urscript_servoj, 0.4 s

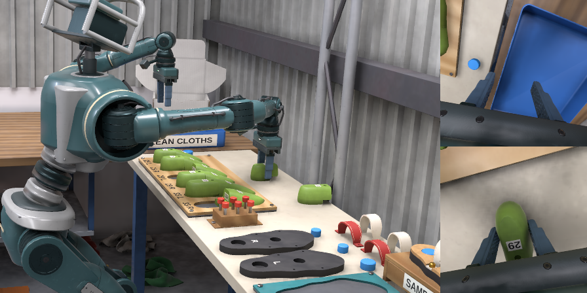R joints 95 7 -100 56 100 -85 54, 573 -39 22, 0 0 -100, 10 100 0, 47. L joints 103 73 -78 103 99 -112 32, 400 390 170, 1 0 -100, 0 100 0, 60. Torso joints 257. Base. Camera -489 -1890 633, 43 87 -24, 90 -43 5
servoj([1.6537, 0.1268, -1.7499, 0.9807, 1.7370, -1.4771, 0.9365]) # right
rq_move(146) # right
servoj([1.7980, 1.2789, -1.3693, 1.8008, 1.7344, -1.9546, 0.5627]) # left
rq_move(116) # left
set_torso([0.257])
set_base([0.000, 0.000, 0.0000])

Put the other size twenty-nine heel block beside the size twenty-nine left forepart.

servoj([1.6730, 0.1286, -1.7360, 0.9822, 1.7431, -1.5009, 0.9359]) # right
rq_move(170) # right
servoj([1.7983, 1.2797, -1.3690, 1.8016, 1.7348, -1.9548, 0.5630]) # left
